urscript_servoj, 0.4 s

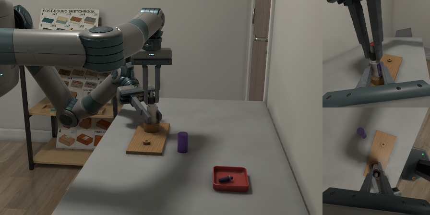R joints 90 14 -83 93 -90 97 163, 598 6 905, 0 0 -100, -100 -8 0, 24. L joints 19 15 -20 119 53 -64 158, 605 -6 844, 49 -80 -34, -86 -52 0, 30. Torso joints 608. Base. Camera 677 -1363 1312, -3 95 -31, 100 4 0
servoj([1.5696, 0.2526, -1.4548, 1.6152, -1.5697, 1.6856, 2.8489]) # right
rq_move(208) # right
servoj([0.3362, 0.2640, -0.3537, 2.0847, 0.9334, -1.1253, 2.7646]) # left
rq_move(194) # left
set_torso([0.608])
set_base([0.000, 0.000, 0.0000])

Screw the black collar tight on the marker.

servoj([1.5699, 0.2525, -1.4545, 1.6140, -1.5681, 1.6877, 2.9092]) # right
rq_move(255) # right
servoj([0.3347, 0.2642, -0.3548, 2.0830, 0.9322, -1.1250, 2.7627]) # left
rq_move(255) # left
set_base([0.000, 0.000, -0.0004])
